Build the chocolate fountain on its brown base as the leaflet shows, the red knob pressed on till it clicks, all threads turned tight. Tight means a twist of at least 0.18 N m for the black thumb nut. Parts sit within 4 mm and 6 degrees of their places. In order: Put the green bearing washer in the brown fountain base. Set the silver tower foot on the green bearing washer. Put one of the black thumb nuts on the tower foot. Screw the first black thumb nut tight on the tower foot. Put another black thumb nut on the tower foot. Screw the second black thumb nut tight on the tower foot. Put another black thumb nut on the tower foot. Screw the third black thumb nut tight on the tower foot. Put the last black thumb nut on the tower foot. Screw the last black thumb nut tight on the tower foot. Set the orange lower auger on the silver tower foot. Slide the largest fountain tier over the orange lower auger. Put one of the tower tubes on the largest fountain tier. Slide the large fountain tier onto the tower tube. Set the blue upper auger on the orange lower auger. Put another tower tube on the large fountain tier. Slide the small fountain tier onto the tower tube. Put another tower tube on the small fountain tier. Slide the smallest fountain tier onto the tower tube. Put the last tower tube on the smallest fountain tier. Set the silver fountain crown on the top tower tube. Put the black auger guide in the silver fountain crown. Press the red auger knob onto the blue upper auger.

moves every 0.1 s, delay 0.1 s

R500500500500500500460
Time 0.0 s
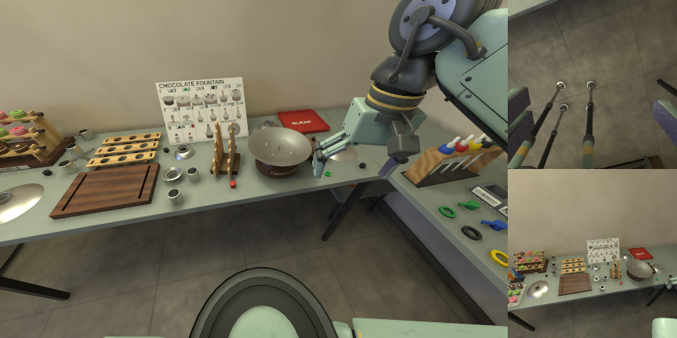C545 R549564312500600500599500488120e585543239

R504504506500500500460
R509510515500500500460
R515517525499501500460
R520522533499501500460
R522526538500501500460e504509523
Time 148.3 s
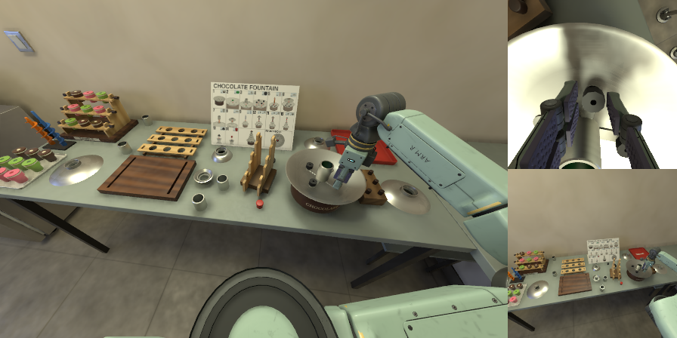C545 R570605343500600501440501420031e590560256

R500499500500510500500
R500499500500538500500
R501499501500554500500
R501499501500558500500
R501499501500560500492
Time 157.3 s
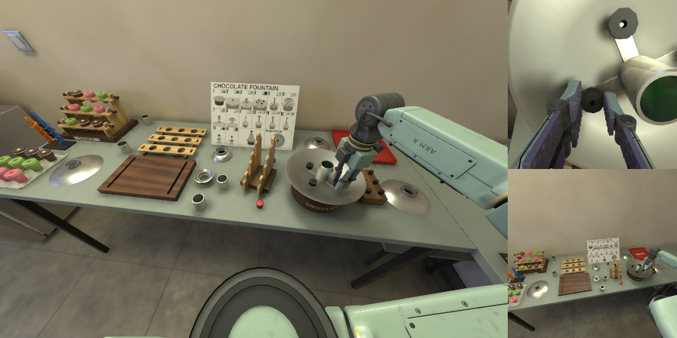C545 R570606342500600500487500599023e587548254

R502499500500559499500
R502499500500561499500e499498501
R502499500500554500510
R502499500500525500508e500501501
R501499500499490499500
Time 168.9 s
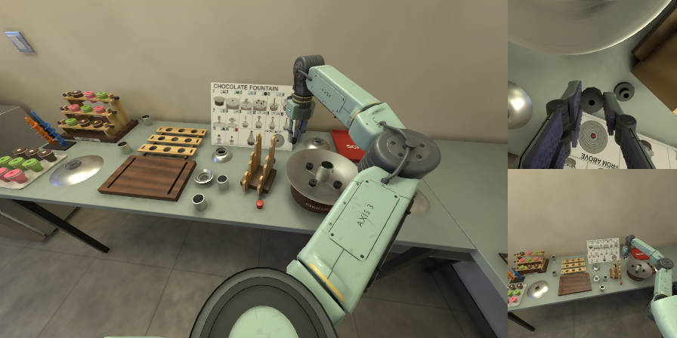C545 R542597393500600499406500466023e564554309

R541486473498482499500
R541491471499481499500
R539499467500481500500
R536507465500483501500
R532514466501485501500
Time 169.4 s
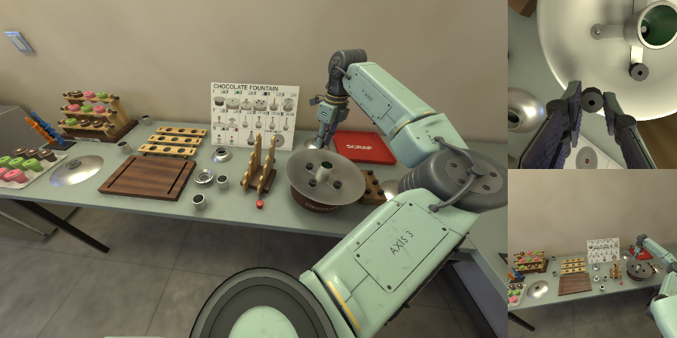C545 R564593377502600498423500436023e576552293

R526517470501488502500e519508464
R519516476500492502500e512500470
R513512483500495501500e507498478
R506506491
R501502497
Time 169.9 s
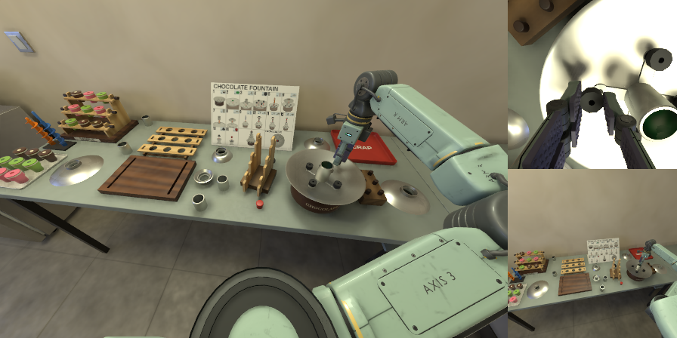C545 R575600364499600500435500424023e585555276

R500500500500500500500
hold
R499500500
R493504499
R488506498
R491506498
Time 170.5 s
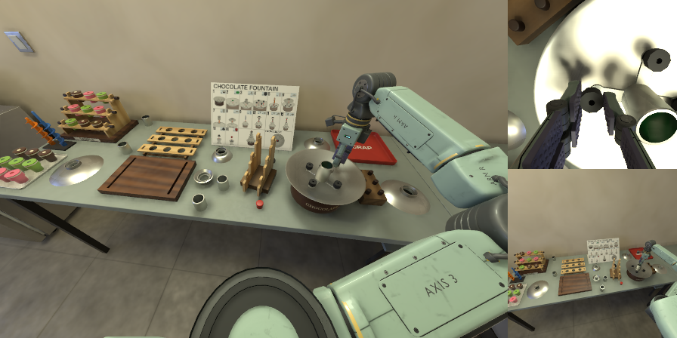C545 R573602363499600500435500424023e585555275

R497505500
R500505500
R500505500
R500505500
R500506500
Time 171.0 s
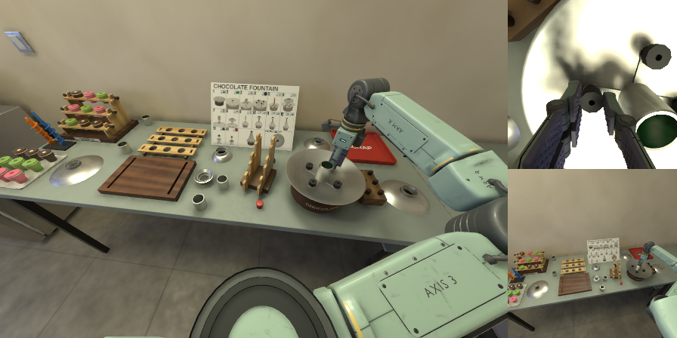C545 R572605363499600500435499424023e586557274

hold
hold
R501501501500511500500
R501501501500524499500
R501501501500539499500
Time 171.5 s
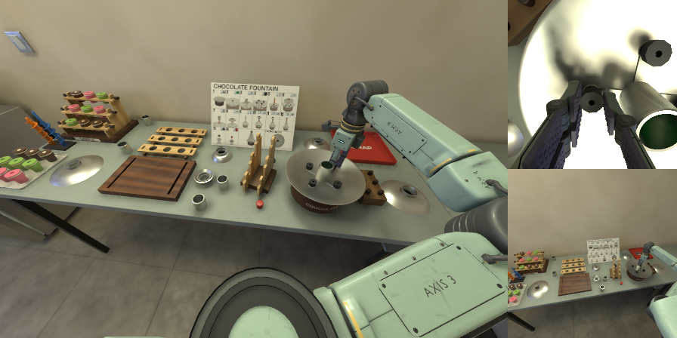C545 R572606363499600500431499428023e586557274

R501501501500549499500
R501501501501555499500
R501501501500554499500
R501501501500555499500
R501501500500556499500
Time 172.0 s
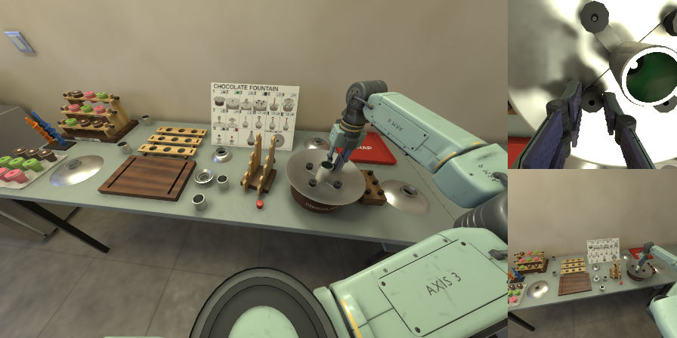C545 R572606363500600500401500517023e585552274

R502501500500556499500
R502501500500556499500
R501501500500555499500e500500500
R501501500500550499510
R501501500500522500508
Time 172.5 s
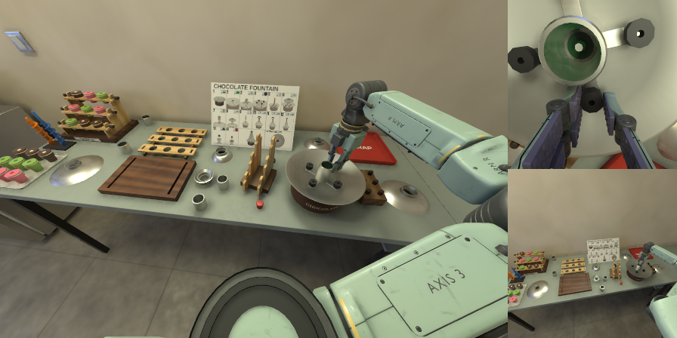C545 R572606363500600500454500589023e583548273

R501500500500489500500
R500499500500463500500
R500499500500448500500
R500498500500443499500
R500496500500441500500
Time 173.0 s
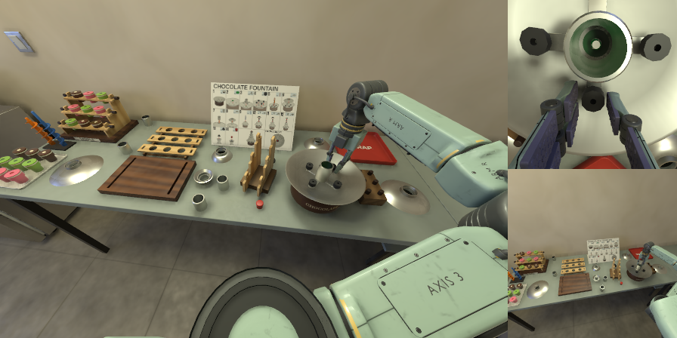C545 R572606363500600500433500574031e584551273

R500496501500442500500
R501497501500442500500
R501498500500442499500
R500499500500441500500
R499500500500440500500
